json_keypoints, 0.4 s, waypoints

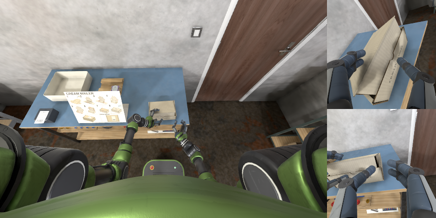R 444 -123 929, 99 4 -12, 3 -100 -8, 26, tips 0 -22 145, 12 21 147, -12 22 146. L 513 36 913, 68 -60 -42, -71 -39 -58, 73, tips 0 44 146, 12 -43 147, -12 -48 146. Base. Head 0 62. Camera 96 0 1807, 47 0 -88, 0 -100 0
{"right": {"points": [324.8, -127.7, 943.1, 443.1, -99.5, 931.0, 444.7, -145.6, 927.1], "thumb": [0.0, -22.0, 145.3], "index": [11.5, 21.0, 146.9], "middle": [-11.5, 21.6, 146.2]}, "left": {"points": [431.3, 107.4, 963.6, 480.0, 17.3, 885.6, 545.9, 53.9, 939.9], "thumb": [0.0, 44.4, 145.7], "index": [11.5, -43.1, 146.6], "middle": [-11.5, -48.3, 146.2]}, "base": [0.0, 0.0, 0.000], "head": [0.001, 1.081]}

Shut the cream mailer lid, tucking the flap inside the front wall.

{"right": {"points": [324.8, -127.7, 943.1, 443.1, -99.4, 930.9, 444.7, -145.7, 927.0], "thumb": [0.0, -22.0, 145.9], "index": [11.5, 20.9, 147.0], "middle": [-11.5, 21.4, 146.3]}, "left": {"points": [421.5, 106.3, 940.4, 470.8, 16.7, 862.6, 536.0, 53.3, 916.2], "thumb": [0.0, 44.9, 145.7], "index": [11.5, -43.8, 146.5], "middle": [-11.5, -43.9, 146.3]}, "base": [0.0, -0.1, 0.000]}
